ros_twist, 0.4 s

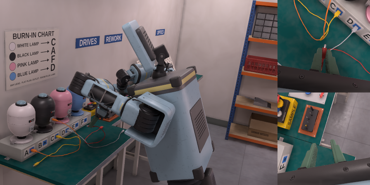R 457 -383 183, 21 -40 -89, -88 -47 0, 34. L 450 -10 137, 44 24 -87, 47 -88 0, 10. Base. Camera -322 1352 807, 34 -90 -28, -92 -38 10

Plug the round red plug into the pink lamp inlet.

right_twist: {linear: {x: 0.000, y: 0.000, z: 0.000}, angular: {x: 0.00, y: 0.00, z: 0.00}}
right_gripper: {position: 0.034}
left_twist: {linear: {x: 0.160, y: -0.140, z: 0.045}, angular: {x: -0.01, y: 0.00, z: -0.64}}
left_gripper: {position: 0.000}
cmd_vel: {linear: {x: 0.000, y: 0.000}, angular: {z: 0.000}}
